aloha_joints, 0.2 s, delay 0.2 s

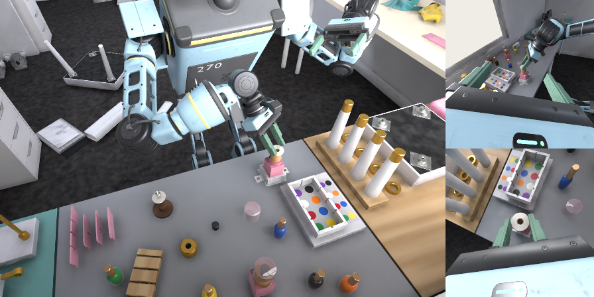R joints 102 20 -69 118 -132 90 54, 503 17 139, 50 32 -80, 53 -85 0, 36. L joints 49 48 29 144 -76 76 -22, 375 236 325, 52 -82 -26, -84 -42 -35, 110. Torso joints 333. Base. Camera 951 -308 737, -62 22 -75, 35 94 -2
[0.850, 0.840, 0.511, 2.510, -1.322, 1.323, -0.383, 1.00, 1.774, 0.350, -1.201, 2.063, -2.310, 1.576, 0.949, 0.33, 0.333, 0.000, 0.000, 0.000]

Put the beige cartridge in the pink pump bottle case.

[0.853, 0.841, 0.507, 2.507, -1.323, 1.322, -0.384, 1.00, 1.740, 0.361, -1.252, 2.046, -2.349, 1.530, 0.951, 0.23, 0.332, 0.000, 0.000, 0.000]
